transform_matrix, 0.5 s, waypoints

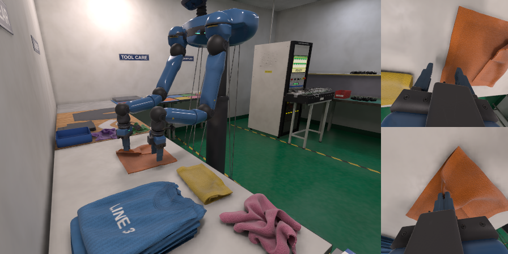R 569 29 842, -1 0 -100, -66 -75 0, 5. L 477 241 859, 0 -21 -98, -3 -98 21, 56. Base. Camera 819 1080 1278, -52 -80 -29, -84 55 -1
right matrix: 0.748 -0.664 -0.006 0.569 -0.664 -0.748 0.002 0.029 -0.006 0.002 -1.000 0.842; gripper: 0.005
left matrix: 1.000 -0.026 -0.002 0.477 -0.026 -0.977 -0.211 0.241 0.004 0.211 -0.978 0.859; gripper: 0.056
base: 0.000 0.000 0.000

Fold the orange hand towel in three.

right matrix: 0.708 -0.706 -0.006 0.571 -0.706 -0.708 0.002 0.039 -0.005 0.003 -1.000 0.815; gripper: 0.006
left matrix: 1.000 -0.026 -0.002 0.477 -0.026 -0.977 -0.211 0.241 0.004 0.211 -0.977 0.859
